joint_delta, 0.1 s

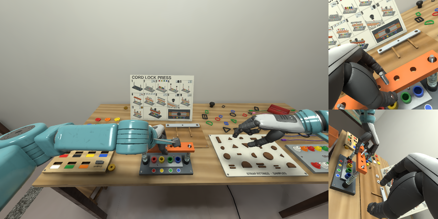R joints 38 88 -21 118 133 -51 -52, 441 -270 202, 15 35 -93, 37 85 38, 26, tips 15 19 124, 15 75 125, 6 44 74. L joints 88 25 -79 126 42 -90 103, 466 -6 130, 1 -32 -95, -100 -3 0, 19, tips 14 -22 124, 15 -69 125, 7 -44 63. Torso joints 210. Base. Head 0 35. Camera 198 0 499, 81 0 -58, 0 -100 0

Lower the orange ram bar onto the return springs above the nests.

R499501500500501501499500t500499500i500500500m500500499 L474504480497463516502485t503477493i503523492m500500500 B500500500 E500501
